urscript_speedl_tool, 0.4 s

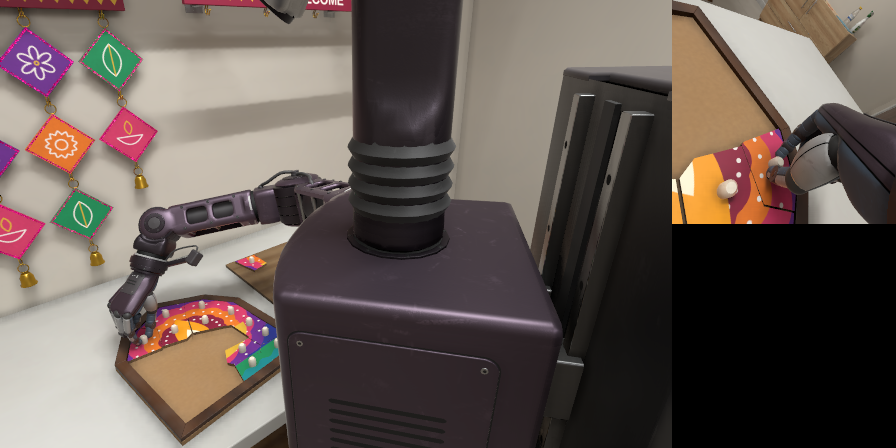R -362 467 577, -1 100 -1, -42 -1 -91, 3, tips 13 28 104, 13 51 105, 5 37 61, -8 34 54, -18 33 49. Base. Camera 1255, -1 40 91, 100 3 0

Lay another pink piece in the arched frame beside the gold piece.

speedl(in_tool([0.000, 0.000, 0.000, 0.00, 0.00, 0.00]), a=5)
rq_move(222)
set_thumb([0.001, -0.017, 0.002])
set_index([0.000, 0.019, 0.002])
set_middle([0.000, 0.000, 0.000])
set_ring([0.000, 0.000, 0.001])
set_little([0.000, 0.000, 0.000])
set_base([0.000, 0.000, 0.000])
